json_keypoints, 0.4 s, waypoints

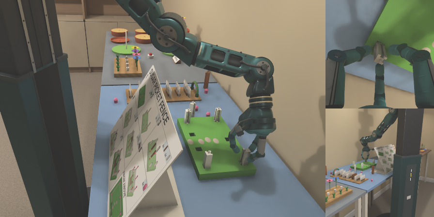R 593 28 76, -5 4 -100, -46 88 6, 37, tips 0 -26 153, 23 14 153, -23 14 152. Base. Camera 504 -611 559, -24 83 -51, 95 30 5
{"arm": {"points": [598.5, 23.1, 195.5, 606.2, 2.7, 74.1, 579.8, 53.2, 77.3], "thumb": [0.0, -26.3, 152.6], "index": [23.4, 13.5, 152.7], "middle": [-23.5, 13.6, 152.0]}, "base": [0.0, 0.0, 0.000]}

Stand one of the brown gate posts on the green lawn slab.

{"arm": {"points": [598.7, 23.3, 220.6, 606.5, 2.7, 99.2, 580.0, 53.4, 102.5], "thumb": [0.0, -26.8, 152.4], "index": [23.3, 13.5, 152.7], "middle": [-23.6, 13.6, 152.0]}}
